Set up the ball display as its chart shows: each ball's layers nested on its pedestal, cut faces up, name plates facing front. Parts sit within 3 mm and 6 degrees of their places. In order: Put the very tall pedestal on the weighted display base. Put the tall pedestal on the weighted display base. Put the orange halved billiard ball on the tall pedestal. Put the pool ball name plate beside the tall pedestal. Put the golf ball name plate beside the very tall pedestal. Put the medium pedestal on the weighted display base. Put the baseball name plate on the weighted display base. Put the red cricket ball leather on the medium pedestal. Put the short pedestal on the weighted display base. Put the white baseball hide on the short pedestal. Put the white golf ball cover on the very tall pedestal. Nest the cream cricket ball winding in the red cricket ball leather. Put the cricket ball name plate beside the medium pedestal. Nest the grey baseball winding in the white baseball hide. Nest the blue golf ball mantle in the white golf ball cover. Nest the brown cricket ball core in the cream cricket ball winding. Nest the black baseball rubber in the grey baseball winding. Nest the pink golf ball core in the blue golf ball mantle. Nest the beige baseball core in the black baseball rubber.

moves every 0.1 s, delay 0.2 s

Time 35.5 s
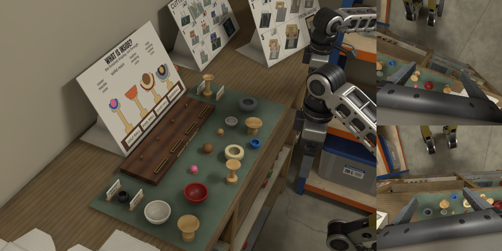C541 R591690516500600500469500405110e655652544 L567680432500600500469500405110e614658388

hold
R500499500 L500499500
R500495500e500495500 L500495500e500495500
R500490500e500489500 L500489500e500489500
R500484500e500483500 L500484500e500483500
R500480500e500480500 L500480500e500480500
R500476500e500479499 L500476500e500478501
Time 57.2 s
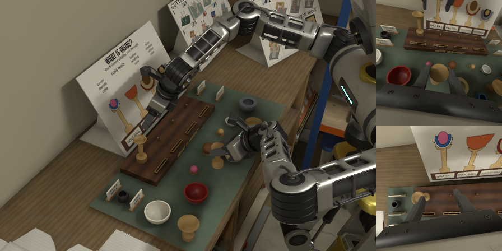C541 R469712509457589515533500594069e541648552 L516719484440565547562501579043e547662389

R523507551502504503500 L458496527
R522507552502504503500e530501539 L458497527
R522507552502504503500 L458499527
R522508551501504503500 L458501527
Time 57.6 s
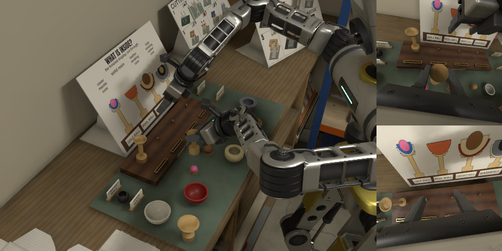C541 R480715531454586519538500593069e552649572 L499717496440565547562500579043e544659403

R521508552502504503500 L459502526
R520508552502504504500 L464503523
R520509552502504504500 L471504519
R519510552502504503500 L481505512
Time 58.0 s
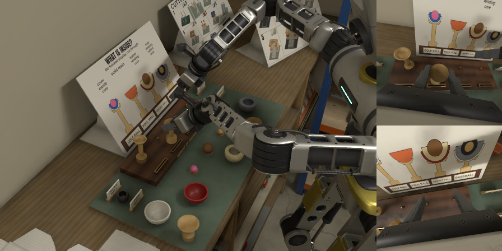C541 R489718553451584524543500590069e567652587 L481717508440565547562500579043e543660419

R517509553502504503500 L490505506
R515510553502503503500 L495504502
R513510554501503503500
R509511555501503503500 L499501500
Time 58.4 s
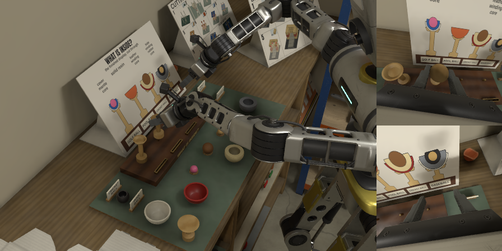C541 R498721575448580529548500588069e585658597 L472718514440564547562500579043e544664430

R504511554501503503500
R496511549501502502500
R489511544501501501500
R481510537
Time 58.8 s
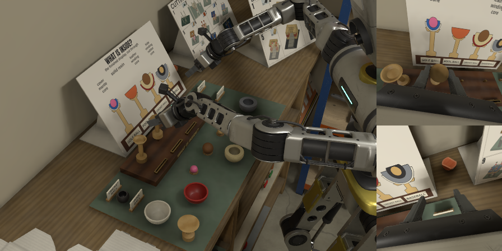C541 R502727601445577533552501585069e599663601 L471719515439564547562501579043e544665431

R476510531
R472509524
R471508519
R471508516
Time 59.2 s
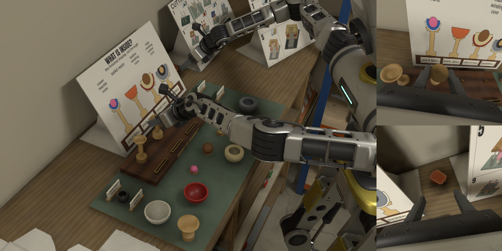C541 R495731615445577533553500585069e592662599 L471719515439564547562501579043e544665431

R472509514
R478509509
R486507505
R493504502
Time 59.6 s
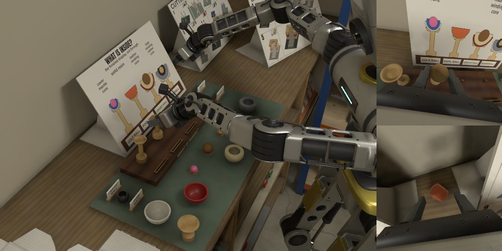C541 R482735624445577534553500585069e576663593 L471719514439564547562501579043e544665431

R498501501
hold
hold
R500505499 L501503500
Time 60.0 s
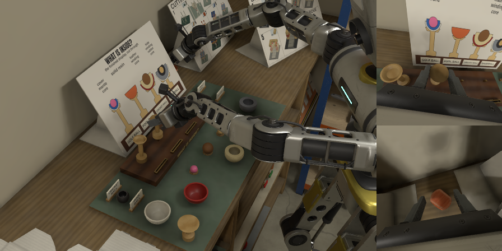C541 R479737625445577534553500585069e573664592 L471719515440564547562501579043e544665431

R500511499 L501506500
R500512499 L500508500
R500510500 L500507500
R500508501 L500507500
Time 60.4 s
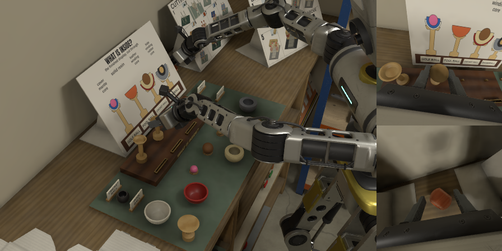C541 R479740625445577534552500585069e573665592 L472720514440564547562501579043e544666431

R500507500 L500507500
R499505499 L500505500
R500503500 L500503500
hold
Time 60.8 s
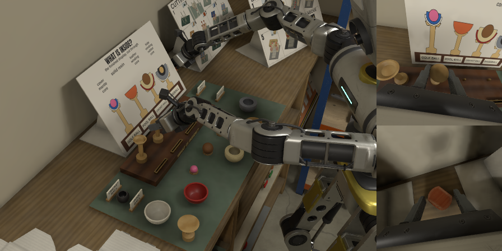C541 R479743625445577534553500585069e571667591 L472723514440564547562501579043e544668432

hold
R500500500500500500481 L500501500501499500510
L500501500501500500508
L501501500500500500500
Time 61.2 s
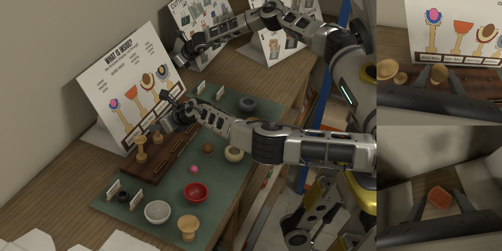C541 R479743625445577534553500585069e571667591 L472724514439564547561501579043e545668432

hold
L500498500
R501495499500500500493 L500493500
R504490498 L500487500
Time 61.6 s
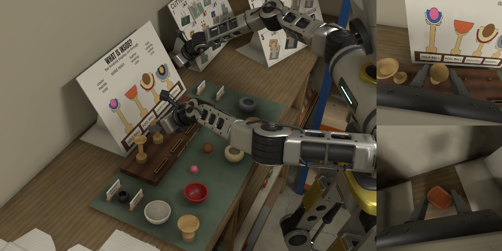C541 R479743625445577534553500585056e571667591 L472724514439564547561500579051e544668432

R513485494 L500482500
R521484489 L500480499
R525485487 L499483492
R526486485 L497488482500500500522
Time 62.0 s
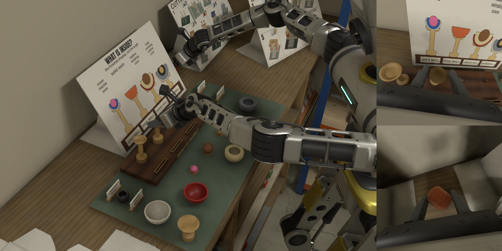C541 R484738622445577534553500585056e579664595 L472717514439564547561500579051e544664430

R526486483 L493492469500498500500
R526485480 L492496457500497500500e498490465
R525485475 L491499450500497500500e500489461
R524484470 L491502448500496499500e502495461
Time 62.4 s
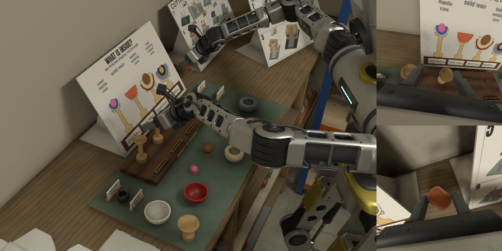C541 R494733616445576534553500585056e589663599 L470713505438564545560500580073e543662423

R518484463 L490504448500495499500e504498463
R511484457 L490505448500495500500
R503485452500499500500 L490509448500496500500
R497487449 L491514449500496500500
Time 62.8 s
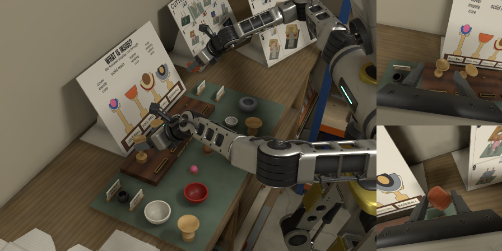C541 R503725599445576534553500585056e600663601 L465714480435564541554500584073e544659403

R491489448500499499500 L491518451500496500500
R487490448500499499500e463490490 L492522455500496500500
R485490449500498500500e460488486 L493527466500497500500
R483491450e458488483 L496529478500498500500
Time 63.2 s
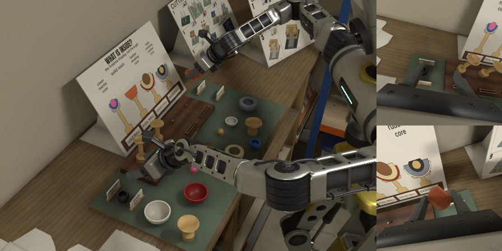C541 R501720580445576533552500586056e593662600 L461720461433564538549500587073e546661394

R482492450500498500500e457488479 L498524489
R480492450 L499515496
R480493451
R480495451499499500500
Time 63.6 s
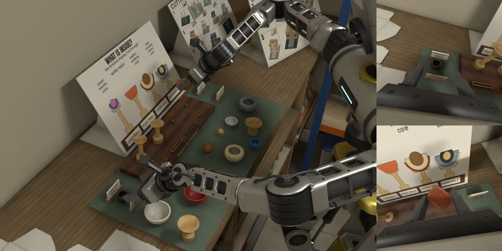C541 R493716559444576532549500587056e575657593 L459731453432564536547500588073e547667390

R479494451499498500500 L500500500
R478494451500498500500e465494462
R478496451e468494460
R478497452500499500500e471497458
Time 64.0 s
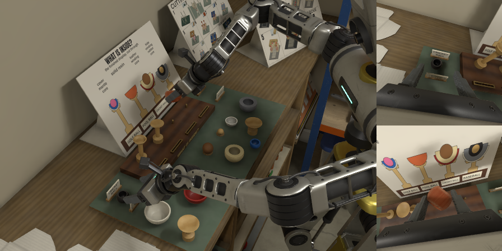C541 R484714538444577531548500588056e557654580 L459732453432564536547500588073e547668390

R481500457
R484502464500499501500
R489504477
R494505488
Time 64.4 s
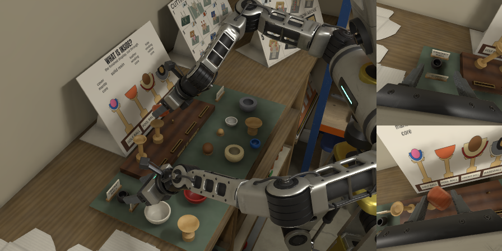C541 R474713519444577530547500588056e544653562 L459732453432564536547500588073e547668390

R497503496
R499502498
hold
hold
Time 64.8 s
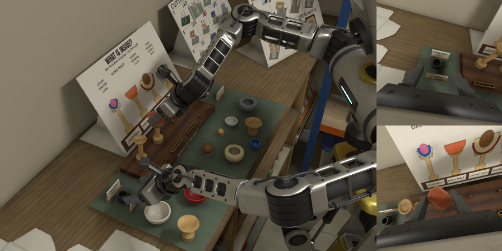C541 R472715514443576530547500588056e541655556 L459732453432564536547500588073e547668390

hold
R501502501 L500509500
R502504501 L499517500
R501505501 L499519500500499500500
R500505500 L499515500
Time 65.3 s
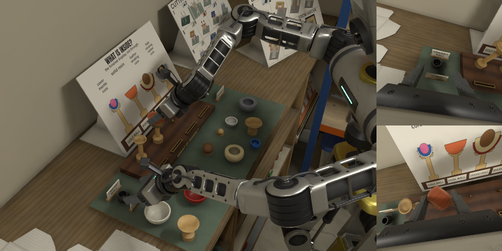C541 R472715514443576530547500588056e541655556 L459733453432564536547500588073e547669391

R500504500 L500510500
R500503500 L500507500
R500501500
hold
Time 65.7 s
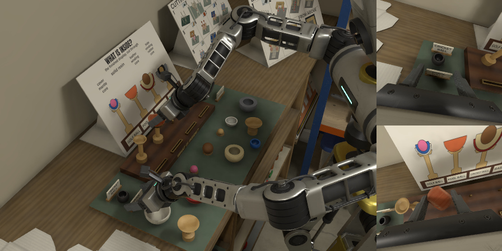C541 R472718514443576530547500588056e541656556 L459740453432564536546500589073e547674392

hold
R500500500500500499510 L500500500500500500480
R500500500500500499507
R500500500500500500500
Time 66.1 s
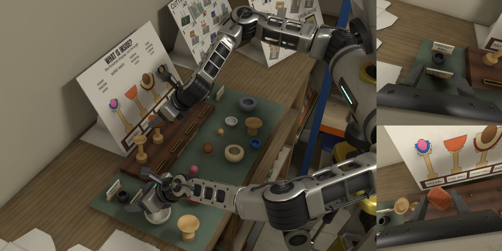C541 R472718514443577530547500588056e541656556 L459741453432564536546500589071e547674393

hold
hold
L500500500500500500493
hold
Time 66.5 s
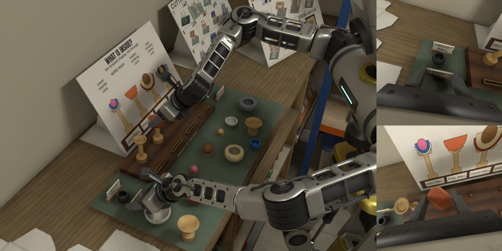C541 R472718514443577530547500588063e541656556 L459741453432564536546500589059e547674393

hold
R500496500 L500497500
R500489500 L500490500
R501484501 L502483504
R502484504 L505478510
R506487513499500499500 L511479522
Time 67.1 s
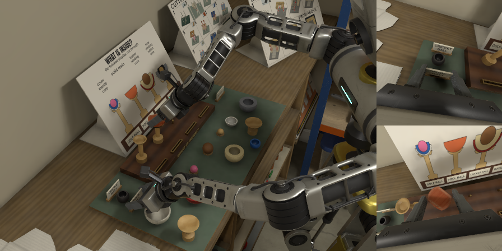C541 R472716514443577530547500588063e541655556 L459739453432564536546500589059e547673392

R512492528499500497500 L518484535
R518496540498500495509e522494538 L523489545
R522500547496500493500e527496541 L524493549
R523501550496500492500e532498542 L524496548
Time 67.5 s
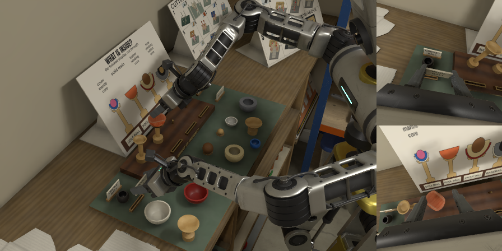C541 R476710522445579529547500588063e547652567 L465730464432564536546500589059e546670394

R524503550496500491500 L524498548
R524504550495500490500 L524499548
R524505549495500490500 L524501548
R524507550495500490500 L523502545
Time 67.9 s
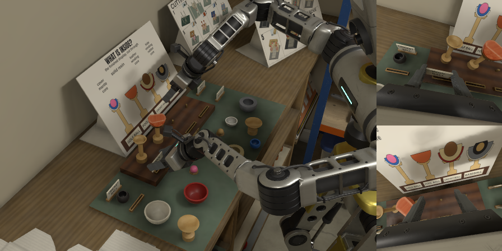C541 R485711540454585525547500588072e558652580 L474729482432564536546500589059e545672402

R524508549495500490500 L520503539
R524510549495500490500 L515505529
R524513549496500490500 L509505517
R523517548496500490500 L504504508
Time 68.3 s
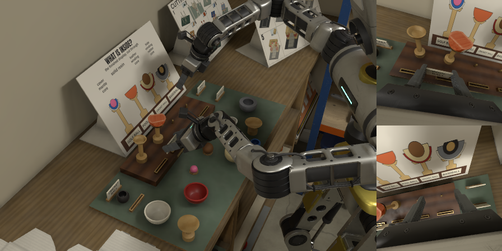C541 R497714564468593516546501589072e578657594 L485730503432564536546500589059e544676418

R522521545496500491500 L502503503
R518527538497500493500 L500502501
R513532528498500495500
R508529516499500497500 L500500500
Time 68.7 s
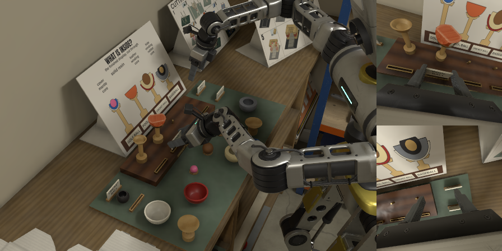C541 R507722584481598510546500589072e587660598 L487731506432564536546500589059e544677420

R504521507
R501512502500500500500
hold
hold
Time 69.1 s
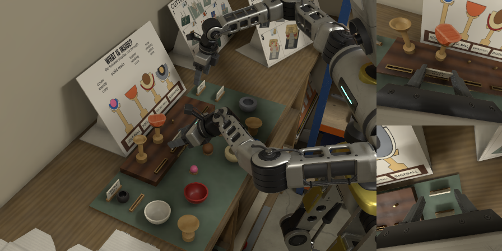C541 R510733590485598508546500589072e588662598 L487731506432564536546500589059e544677420

hold
R500505499 L500501500504500498500
R499510499 L500501500507500496500
R499512499500501500500 L500503499506500496500
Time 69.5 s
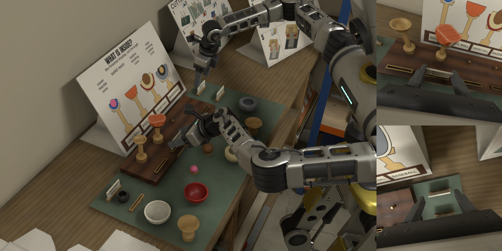C541 R510733590485598508546500589072e588662598 L487731506432564536546500589059e544677420

R500510500e496499500 L500504500
R501509500e497498500 L499504500
R500508500 L499503499
R499507500 L500503499498500502500
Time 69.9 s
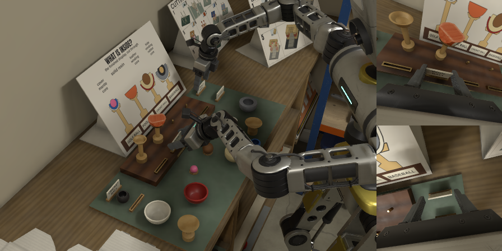C541 R510738590485598508547500588072e586662598 L487732506435564540546491588059e544678417

R500505500 L500504500496500503500
R500504500 L501504501494500503500
L501503502495500502500
R500501500 L500502501497500501500
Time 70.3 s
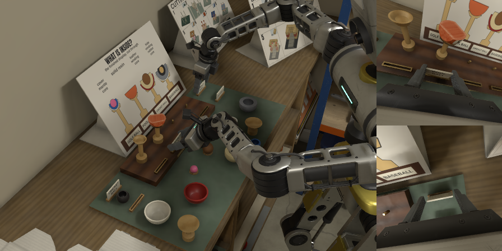C541 R510741590484598508547500588072e585662597 L487734506434564539546495588059e545679418

hold
L500500500
R500500500500500500481 L500500500500500500510
L500500500500500500507
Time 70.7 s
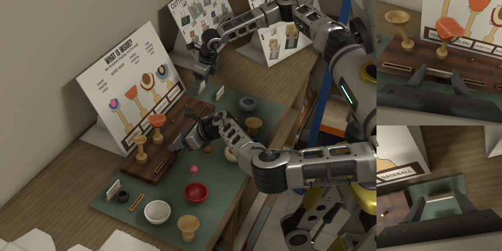C541 R510741590484598508547500588072e585662597 L487735506432564535546500589059e545679420

hold
hold
R500499500 L500499500
R500494500500500500493 L500494500
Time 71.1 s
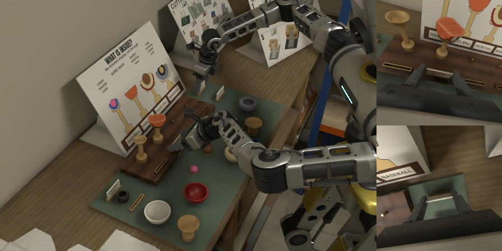C541 R510741590484598508547500588059e585662597 L487735506432564535546500589066e545679420

R500486500 L500488500
R500476498 L500482500
R498468494 L500479499
R495463484 L501482491500499499500
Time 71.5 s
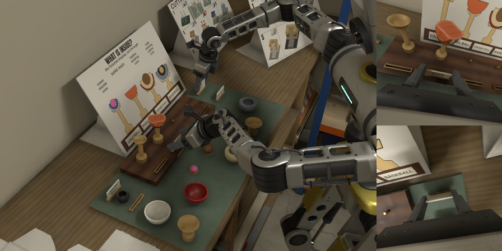C541 R510739590484598508547500588059e586662598 L487732506432565535546500589066e544677420

R492463472 L502487479499499498504
R488469461 L504492465498498496500
R486477455e476487489 L505494454497498493500
R486484452 L506497449497497491500e504483460
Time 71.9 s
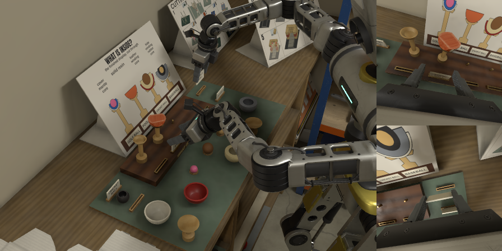C541 R508722581484598508547500588059e583659597 L488724500433566534546500589070e543671412

R486487451 L507499448496497490500
R485491450 L507501447495496489500
R485493450 L507502447495496488500
R485495449 L507502447496496488500
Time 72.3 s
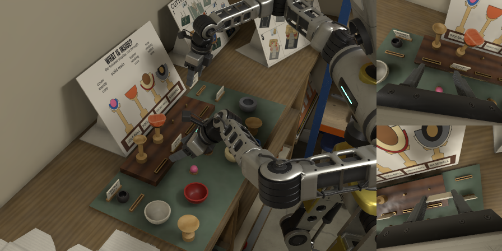C541 R502716563484598508547500588059e574655592 L490723481440574529542499591070e545666399

R485496449 L508501447496496488500
R485498450 L508502447495496489500
R485499450 L507502447495497489500
R485501449e472496464 L507503448496497490500
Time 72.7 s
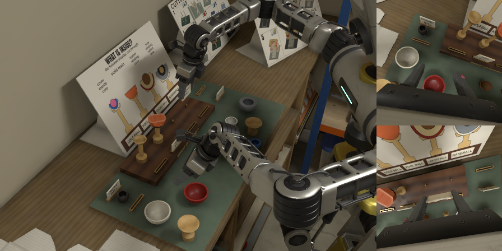C541 R495713542485598508547500588059e560652581 L493724458452585520536499593070e550661384

R485502449e474495461 L507503449496497491500
R485504450 L506504455497498493500
R485506450 L504504463498498496500
R485508450 L503505476499499498500
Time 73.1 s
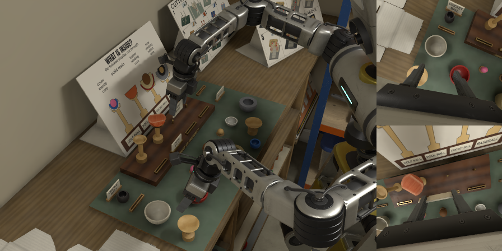C541 R488714520485598508547500588059e547650566 L496725436464592512532500595070e557659372

R485511451 L502505486
R486516453 L501504494
R487521456
R490526467
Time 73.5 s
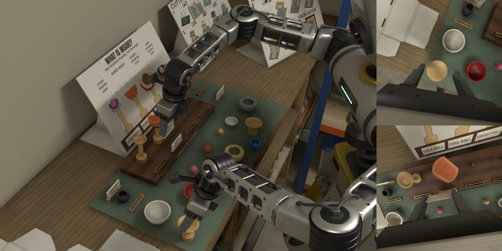C541 R481717498485599508547500588059e538653547 L497727425467594511531500595070e562660366

R493528479
R496522490
R499514497
R500507500
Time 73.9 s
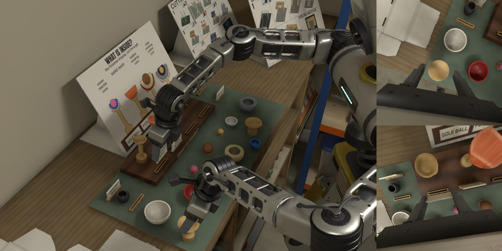C541 R477729483485599508547500588059e535662529 L497727424467594510531500595070e562660366

R500503500
R499501500
hold
hold
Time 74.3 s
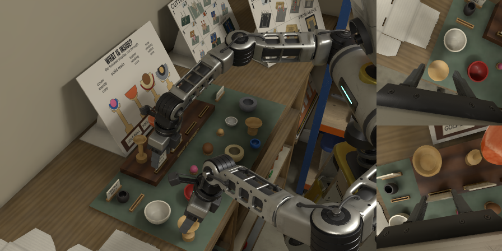C541 R477732483484598508547500588059e535663528 L497727424467594510531500595070e562660366

hold
R501502501496500502500
R501503502492500504500
R500503502493500503500
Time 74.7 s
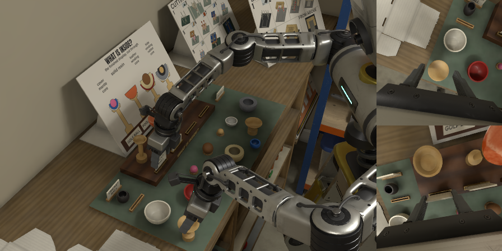C541 R476732483484598507547501588059e535663528 L497727424467594510531500595070e562660366

R500503501
R501504500
R501504502501500500500
R501504501503500499500
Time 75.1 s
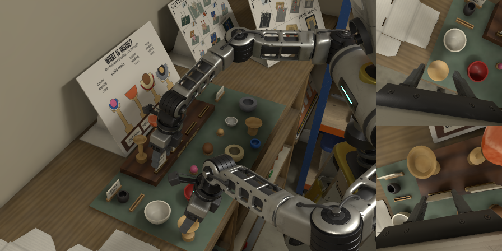C541 R477733483481598500546509588059e535663535 L497727424467594510531500595070e562660366

R500504500504500497500
R500505500505500497500
R500504500505500497500
R500502500
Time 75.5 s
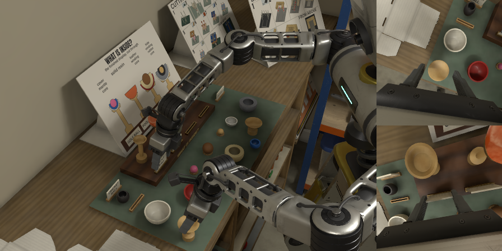C541 R477735483483598504547504588059e535664532 L497727424467594510531500595070e562660366

R500501500502500500510
R500500500501500500507
hold
hold
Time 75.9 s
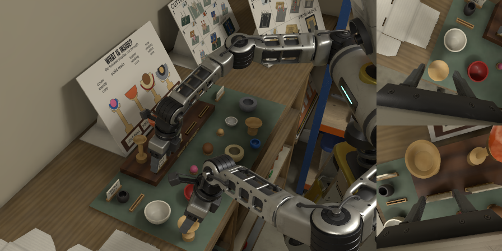C541 R477736483484598508547500588069e535665528 L497727424467594510531500595070e562660366

R500499500
R500493500
R500487500
R500482500
